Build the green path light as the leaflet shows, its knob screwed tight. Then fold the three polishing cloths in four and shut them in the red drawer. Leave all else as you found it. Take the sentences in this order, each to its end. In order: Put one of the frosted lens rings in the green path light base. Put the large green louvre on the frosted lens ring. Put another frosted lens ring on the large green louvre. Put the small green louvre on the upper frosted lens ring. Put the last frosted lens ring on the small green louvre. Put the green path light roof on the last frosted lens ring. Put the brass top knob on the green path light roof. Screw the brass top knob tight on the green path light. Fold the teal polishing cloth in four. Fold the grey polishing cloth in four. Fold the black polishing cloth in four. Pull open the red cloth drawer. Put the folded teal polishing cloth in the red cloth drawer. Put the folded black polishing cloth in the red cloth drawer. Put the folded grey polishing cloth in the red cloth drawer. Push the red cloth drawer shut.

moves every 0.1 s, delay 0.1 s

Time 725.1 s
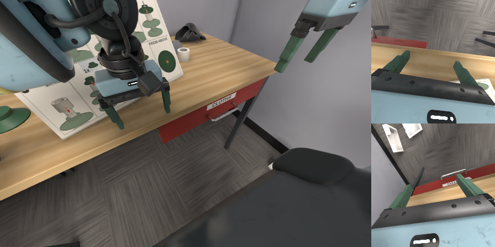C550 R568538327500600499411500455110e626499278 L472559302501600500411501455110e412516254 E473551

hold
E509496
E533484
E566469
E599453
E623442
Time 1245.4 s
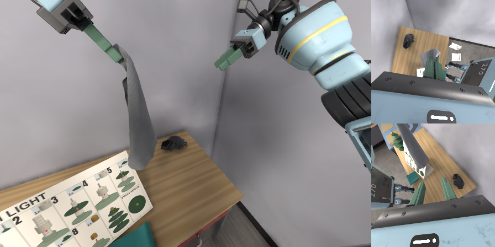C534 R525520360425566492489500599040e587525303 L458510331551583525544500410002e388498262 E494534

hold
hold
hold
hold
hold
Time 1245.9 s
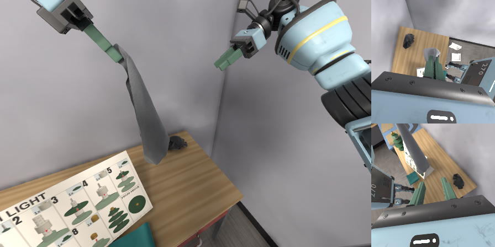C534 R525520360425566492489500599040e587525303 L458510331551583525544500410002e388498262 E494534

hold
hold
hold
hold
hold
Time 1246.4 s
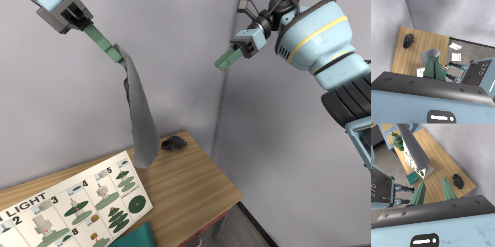C534 R525520360425566492489500599040e587525303 L458510331551583525544500410002e388498262 E494534

hold
hold
hold
hold
hold
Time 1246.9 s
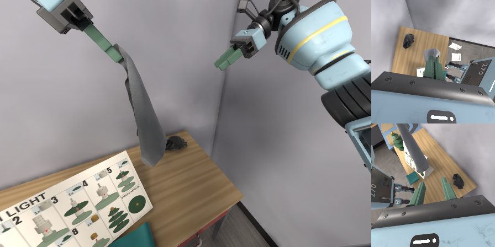C534 R525520360425566492489500599040e587525303 L458510331551583525544500410002e388498262 E494534

hold
hold
hold
hold
hold
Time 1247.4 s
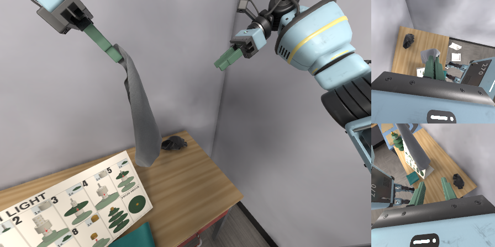C534 R525520360425566492489500599040e587525303 L458510331551583525544500410002e388498262 E494534

hold
hold
hold
hold
hold
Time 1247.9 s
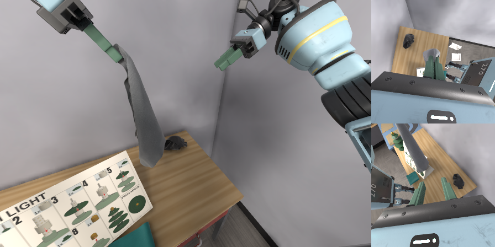C534 R525520360425566492489500599040e587525303 L458510331551583525544500410002e388498262 E494534

hold
hold
hold
hold
hold
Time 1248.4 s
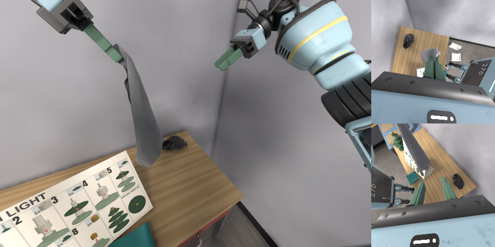C534 R525520360425566492489500599040e587525303 L458510331551583525544500410002e388498262 E494534

hold
hold
hold
hold
hold
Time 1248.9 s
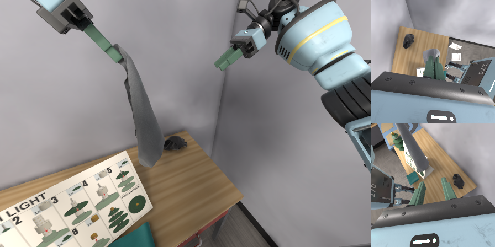C534 R525520360425566492489500599040e587525303 L458510331551583525544500410002e388498262 E494534

hold
hold
hold
hold
hold
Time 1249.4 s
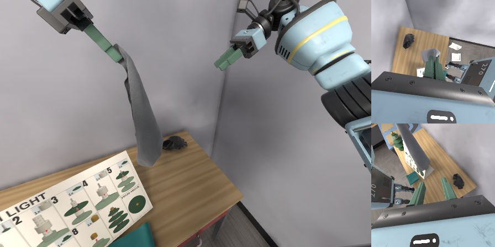C534 R525520360425566492489500599040e587525303 L458510331551583525544500410002e388498262 E494534

hold
hold
hold
hold
hold
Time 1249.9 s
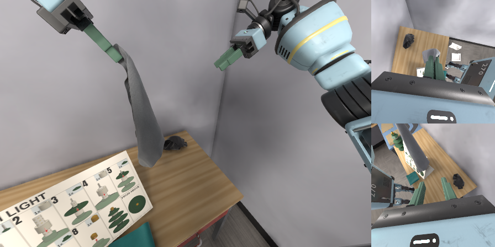C534 R525520360425566492489500599040e587525303 L458510331551583525544500410002e388498262 E494534

hold
hold
hold
hold
hold
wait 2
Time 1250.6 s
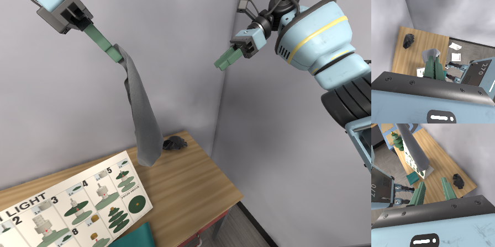C534 R525520360425566492489500599040e587525303 L458510331551583525544500410002e388498262 E494534

hold
hold
hold
hold
R499505498500500502500 L500501501499495501500
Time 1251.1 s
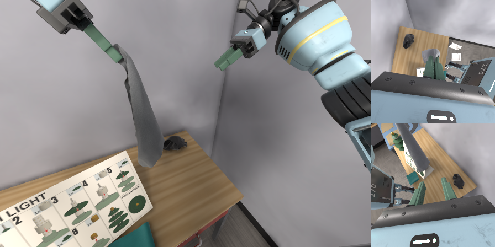C534 R525520360425566492489500599040e587525303 L458510331551583525544500410002e388498262 E494534

R498510496500501503500e517511497 L501503501497488502500
R498512495499501503500 L503503501497486502500
R499511494499501503500 L503502502497486502500
R498511494500501504500 L502503502497485502500
R497512495500502504500 L502503502496485502500
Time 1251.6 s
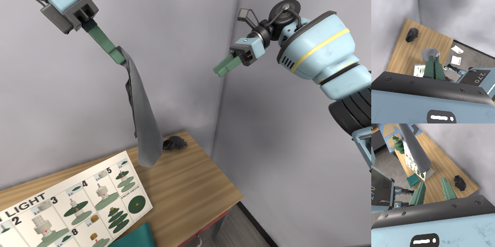C534 R523525357421561493491500600040e595532301 L459511332541586531564497424002e391494260 E494534

R497512495500502503500 L501503502496486502500
R498511495500501503500 L502502501497486503500
R498511495499501503500 L502503501497485503500
R498511495499501504500 L502503501497485502500
R497512495500501504500 L501503501496486502500
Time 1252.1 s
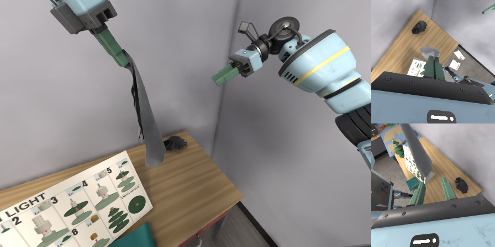C534 R522532354417556495494500600040e602539299 L460513333528590535583496444002e396489259 E494534

R497512495500501503500 L501502501496486502500
R498511495500501503500 L502502501497486502500e510496503
R498511495500501503500 L502503500497486503500
R498511495500501503500 L502504501497486503500
R498512495499501504500 L502503501497485502500
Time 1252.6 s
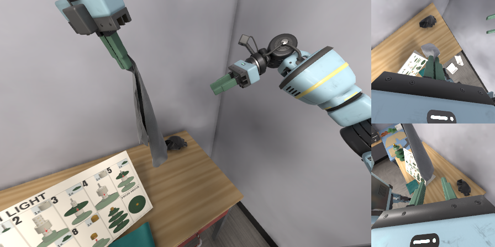C534 R521538352414551497496500600040e607545297 L461515333514593534595497468002e403486260 E494534

R498512494499501504500 L502502501496485502500
R498511494500502503500 L501502500496486502500e513498506
R497511495500502503500 L501502500497486502500
R497512495500501503500 L501503500497486502500e512499506
R498511495500501503500 L502503500497486501500
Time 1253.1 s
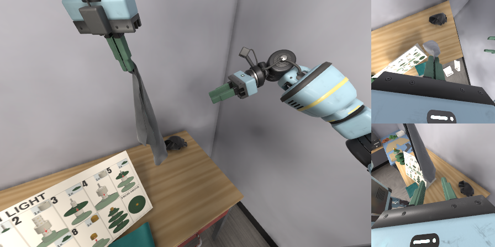C534 R519544349411546499499500600040e612551293 L462516333502595530600499495002e410485262 E494534

R498512496500501503500 L502503501497486499500
R498513495500501502500 L502503501496486498500
R497513495500501502500 L501503501496486498500
R498512496500501502500 L501502501497486498500
R498512496500501503500 L502502501497485498500
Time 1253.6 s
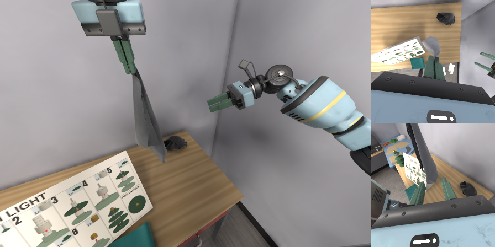C534 R518551346409542501501500600040e615556290 L463517334498597524598497522002e415484264 E494534

R498512495500501503500 L502502501497485498500
R498512495500501502500 L502503501497486498500
R498512495500501502500 L501503501497486498500
R497513495500501502500 L501503501497486498500
R497513496500501502500 L502503501497486498500
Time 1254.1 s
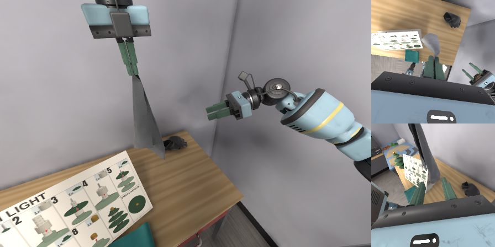C534 R517558343407537503503500600040e618561287 L464519334496598517588495548002e419485266 E494534

R498513496500501502500 L502502501497486498500
R499512495500501503500 L502502501497486498500
R498512495500502503500 L502503501497486498500
R497512495 L502503501497486498500
R498513496500501502500 L502502501497486498500
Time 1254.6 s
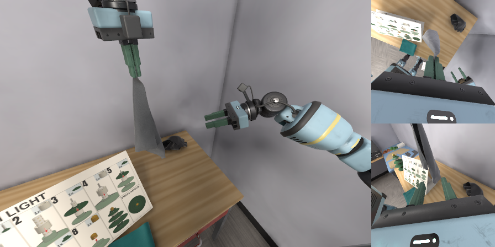C534 R515564341406533506506500600040e620565284 L465520335496599510572495569002e423486269 E494534

R498513496500501503500 L502502501497486498500
R498512495500501503500 L502502501496486498500
R498512495500501502500e504503495 L502502501496485498500
R498513495500501502500 L502503501497485498500
R498512495501501502500 L502503501497486498500
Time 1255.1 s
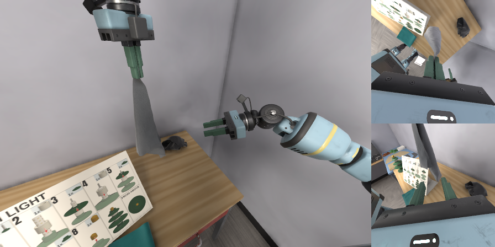C534 R514571338404529507508501600040e622568281 L466522335499600503550498587002e426487271 E494534

R498511496500501502500 L502502501497487498500
R499507498 L501501501498492499500
hold
hold
hold
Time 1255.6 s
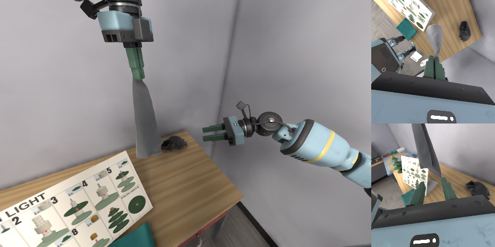C534 R514574337404527508509501600040e622570280 L467522336500600500539500592002e428488272 E494534

hold
hold
hold
hold
hold
